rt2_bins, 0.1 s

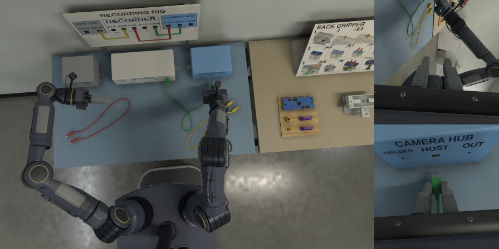R 622 -273 52, 64 -1 -77, -2 -100 0, 15. L 554 187 258, -18 -93 -33, -2 -33 94, 22. Base. Camera 302 -122 1378, 11 -1 -99, -10 -100 0

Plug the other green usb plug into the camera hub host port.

0 133 128 129 130 130 128 255 128 128 128 128 128 128 205 128 128 128
